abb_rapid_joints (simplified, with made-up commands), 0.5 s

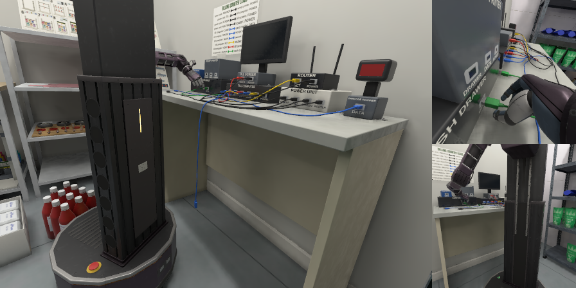R joints 19 24 119 77 -72 -68 118, -115 -572 887, -32 -43 -84, -80 60 0, 13, tips 13 22 104, 12 58 106, 5 37 61, -8 35 55, -18 33 49. Torso joints 814. Base. Camera -684 530 939, 36 -88 -31, -92 -40 6
MoveAbsJ [18.6,24.1,119.2,76.6,-72.2,-68.5,117.6], v10, fine, tool0;
g_MoveTo 13.1;
Set_thumb [12.7,21.7,104.5];
Set_index [12.5,57.7,105.9];
Set_middle [5.0,37.2,60.6];
Set_ring [-8.5,34.5,54.9];
Set_little [-18.4,33.2,48.6];
Set_torso [814.3];
Set_base [0.0,0.0,0.0];

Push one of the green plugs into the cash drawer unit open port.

MoveAbsJ [18.6,24.7,119.5,76.1,-72.6,-69.2,118.1], v10, fine, tool0;
g_MoveTo 4.5;
Set_thumb [12.8,26.8,104.5];
Set_index [13.5,50.7,104.9];
Set_middle [4.7,37.3,61.2];
Set_ring [-8.5,33.5,55.6];
Set_little [-17.5,33.3,49.2];
Set_base [-0.1,0.2,0.0];
